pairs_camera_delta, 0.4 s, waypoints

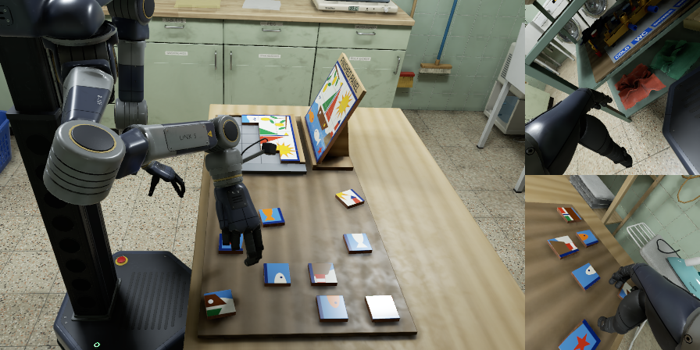R -37 147 886, -5 80 59, 41 56 -72, 63, tips 14 7 124, 24 86 125, 6 86 125, -10 40 66, -21 39 59. L -369 72 1632, -5 81 59, -100 -1 -7, 96, tips 15 12 123, 21 -106 124, 4 -106 125, -13 -107 122, -28 -104 102. Base. Camera 1541, 5 -81 -59

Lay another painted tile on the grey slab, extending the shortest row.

R: position x=-43 y=+72 z=-70 rotation rx=-0.5 ry=+7.5 rz=+5.5 grip=-1 thumb thumb_x=+0 thumb_y=+0 thumb_z=+0 index index_x=+0 index_y=+0 index_z=+0 middle middle_x=+0 middle_y=-1 middle_z=+0 ring ring_x=+0 ring_y=+0 ring_z=+0 little little_x=+0 little_y=+0 little_z=+0 | L: position x=+0 y=+0 z=+0 rotation rx=-0.1 ry=+0.0 rz=+0.0 | base forward=+0 left=+0 turn_left=+0.0
